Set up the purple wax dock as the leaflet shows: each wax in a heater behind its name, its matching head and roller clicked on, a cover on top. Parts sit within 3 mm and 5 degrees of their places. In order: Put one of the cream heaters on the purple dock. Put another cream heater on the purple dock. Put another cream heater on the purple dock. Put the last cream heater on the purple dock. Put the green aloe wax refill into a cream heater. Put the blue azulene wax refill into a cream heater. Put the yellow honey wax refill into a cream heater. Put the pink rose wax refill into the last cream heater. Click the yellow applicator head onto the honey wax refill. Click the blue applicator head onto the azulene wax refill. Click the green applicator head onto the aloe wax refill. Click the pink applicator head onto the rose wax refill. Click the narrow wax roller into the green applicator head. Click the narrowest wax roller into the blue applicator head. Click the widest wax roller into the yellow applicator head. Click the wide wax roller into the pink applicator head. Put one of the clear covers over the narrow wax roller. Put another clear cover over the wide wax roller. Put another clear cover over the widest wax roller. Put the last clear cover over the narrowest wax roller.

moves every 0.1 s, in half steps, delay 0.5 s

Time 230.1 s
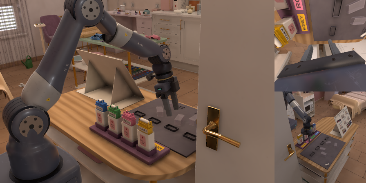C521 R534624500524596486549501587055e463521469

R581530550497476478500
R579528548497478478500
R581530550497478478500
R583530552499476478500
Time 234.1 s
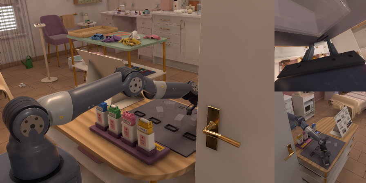C521 R594655538573568506492500600045e487583488

R496494499500498500496
R493476495500498500496
R487458494500496502505
R456454491500494512500
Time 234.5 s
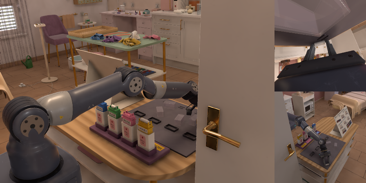C521 R594655538573568506492500600040e487583488

R423458484498494523500
R404470481496492529500
R394482480495492531500
R394488480495492531500
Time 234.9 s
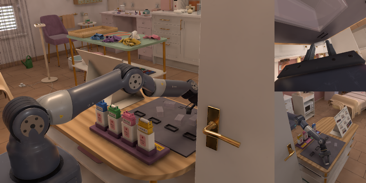C521 R592651537573568507490500600039e487576487

R392488481495492533500
R390492481493492533500
R390496483493492532500
R388502483493492532500
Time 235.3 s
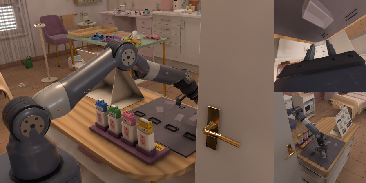C521 R573644534558581509485500599039e481553485

R388508483493490532500
R391516487493490532500
R393522489493492532500
R395526488493492530500
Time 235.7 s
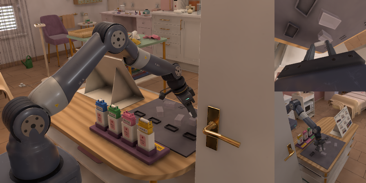C521 R550642530538592508479500598039e473539482

R399528488492492528500
R428530491493494521500
R459530494496496513500
R483520497
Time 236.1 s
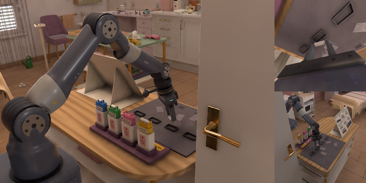C521 R526646527516599505473500596039e468533481

hold
hold
hold
R498506498500500500506
